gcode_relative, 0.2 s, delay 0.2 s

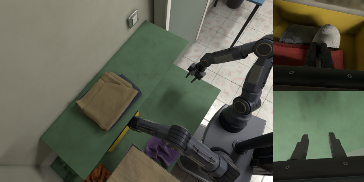R 410 -298 903, 24 21 -95, 94 -31 17, 40. L 761 183 919, 84 3 -54, 3 -100 -1, 8. Base. Camera 374 346 2070, 26 -31 -91, -88 -47 -10

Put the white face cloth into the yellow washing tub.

T1 G91 G1 X0.0 Y0.4 Z0.1
T2 G91 G1 X2.3 Y13.6 Z-7.1 A0.8 B1.5 C0.9 S4.8
